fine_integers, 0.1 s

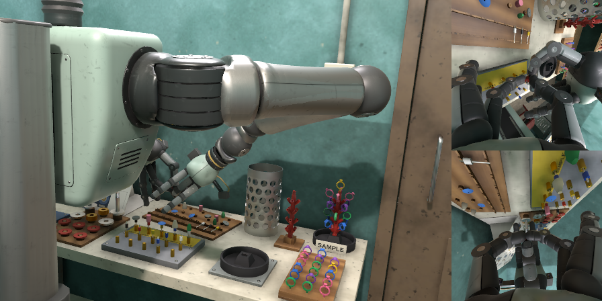R 450 -10 124, -1 71 -71, -100 0 1, 0, tips 0 -11 129, 23 91 138, 0 5 131, -23 91 138. L 451 8 143, 0 -64 -77, -9 -76 64, 3, tips 0 12 145, 23 -84 142, 0 -8 146, -23 -88 140. Base. Camera -531 -540 500, 91 36 -22, 38 -92 5
44957,-973,12376,-17647,17640,7381,0,0,-1058,12888,2303,9095,13834,0,549,13058,-2303,9057,13772,45143,780,14252,24442,-1046,439,284,0,1217,14497,2303,-8395,14224,0,-836,14650,-2303,-8826,13987,0,0,0

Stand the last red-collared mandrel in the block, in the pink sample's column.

44972,-996,12401,-17635,17663,7365,989,0,-1858,12888,2303,9395,13634,0,1349,13058,-2303,9357,13572,45147,773,14235,24446,-1045,439,0,0,604,14299,2303,-7940,14448,0,167,14149,-2303,-8177,14365,-5,-10,0
